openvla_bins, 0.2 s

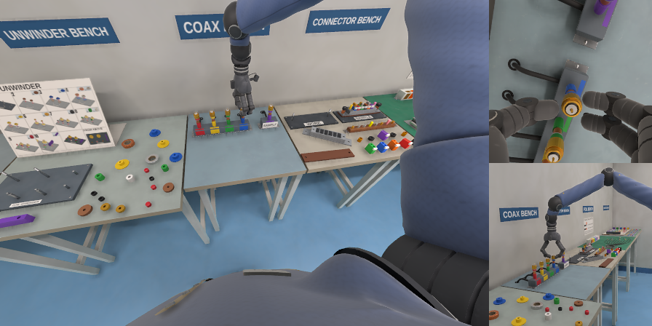R -12 -257 805, 1 65 76, 43 69 -58, 27, tips 0 -26 158, 15 24 160, -15 25 160. Base. Camera 560, 0 -64 -77

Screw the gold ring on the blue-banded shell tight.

128 129 128 128 78 67 46 128 128 128 128 128 128 128 128 128 128 128 128
